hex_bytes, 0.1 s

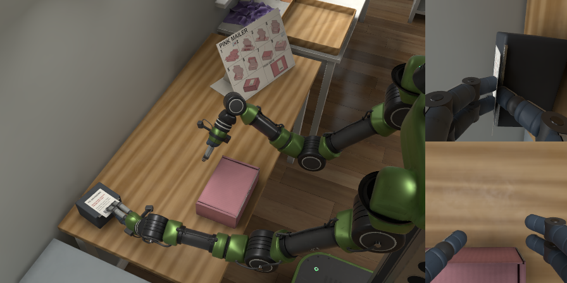R -14 1250 1070, -31 94 15, 33 -4 94, 60, tips 0 -39 145, 12 38 147, -12 38 147. L -348 1293 837, -79 10 60, 8 99 -6, 0, tips 0 6 145, 12 -6 146, -12 -6 146. Base. Camera 2156, 0 75 67, 100 0 0

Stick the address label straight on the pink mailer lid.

7FD8007FB80080080085D80080080080080080080080080080275B828800800800FFF800800800800800800800800800800800800
